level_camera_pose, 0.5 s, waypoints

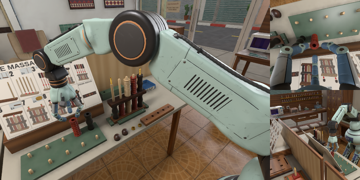R -291 399 453, 0 100 -1, -100 0 7, 41, tips 0 -28 147, 25 15 146, -25 14 146. Base. Camera 1360, -1 53 85, 100 2 0
R427600363500600499400500507041t500500500i500500500m500500500 B500500500

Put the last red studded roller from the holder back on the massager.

R427611363500600499400500507041m501500500
